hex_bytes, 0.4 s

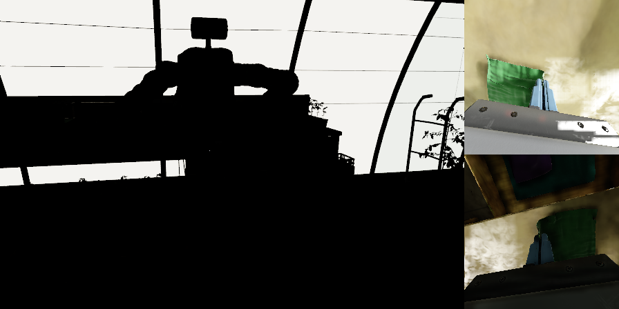R -29 398 1339, 7 100 1, 97 -7 22, 2. L 21 398 1118, 7 100 2, -97 7 -22, 2. Base. Camera 1282, 0 23 97, 100 -1 0

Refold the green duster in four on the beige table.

80895E80FA758097FBFFF7EF69780A5A3805800FFB800800800
